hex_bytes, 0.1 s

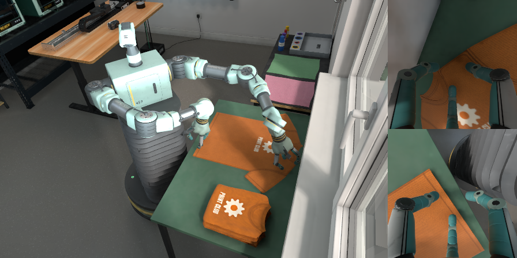R -68 1056 1042, -19 98 8, -12 -10 99, 59, tips 0 -38 146, 32 19 147, -32 19 147. L 343 1056 867, 32 94 -13, -77 17 -62, 59, tips 0 37 146, 32 -19 146, -32 -19 147. Base. Camera 1094, -6 68 73, 100 9 0

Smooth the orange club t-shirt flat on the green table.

80080080080080080095180080080080080080080080080080080080080080080095B800800800800800800800800800800800800
